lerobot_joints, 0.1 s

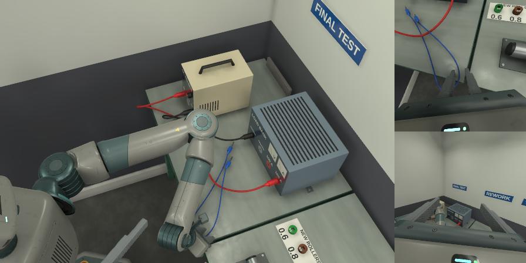R joints 87 21 -19 128 -103 79 40, 466 6 582, 40 91 -7, 91 -41 -7, 128. L joints 92 37 -106 135 -114 105 151, 495 244 23, 30 40 -87, 79 -61 0, 30. Torso joints 603. Base. Camera 559 -203 1250, -11 57 -81, 98 18 -1
{"right_j1.pos": 86.6, "right_j2.pos": 20.8, "right_j3.pos": -19.2, "right_j4.pos": 127.8, "right_j5.pos": -102.9, "right_j6.pos": 79.1, "right_j7.pos": 40.2, "right_grip.pos": 100, "left_j1.pos": 91.9, "left_j2.pos": 36.9, "left_j3.pos": -106.1, "left_j4.pos": 135.1, "left_j5.pos": -114.1, "left_j6.pos": 105.0, "left_j7.pos": 150.6, "left_grip.pos": 23, "t1.pos": 603.0, "forward.pos": 0.0, "left.pos": 0.0, "turn_left.pos": 0.0}

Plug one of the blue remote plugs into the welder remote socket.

{"right_j1.pos": 86.6, "right_j2.pos": 20.8, "right_j3.pos": -19.2, "right_j4.pos": 127.9, "right_j5.pos": -102.9, "right_j6.pos": 79.0, "right_j7.pos": 40.2, "right_grip.pos": 100, "left_j1.pos": 92.7, "left_j2.pos": 37.1, "left_j3.pos": -105.4, "left_j4.pos": 135.4, "left_j5.pos": -113.1, "left_j6.pos": 105.2, "left_j7.pos": 150.4, "left_grip.pos": 23, "t1.pos": 603.0, "forward.pos": 0.0, "left.pos": 0.0, "turn_left.pos": 0.0}
